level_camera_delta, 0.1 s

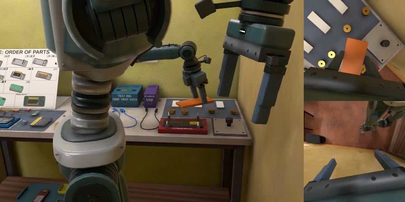R 135 162 456, -17 98 -2, -21 -2 98, 110. L 184 403 1177, 25 96 11, 39 0 -92, 58. Base. Camera 500, -1 33 94, 100 3 0

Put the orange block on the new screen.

R500500500 L476506467499529501494 B500500500
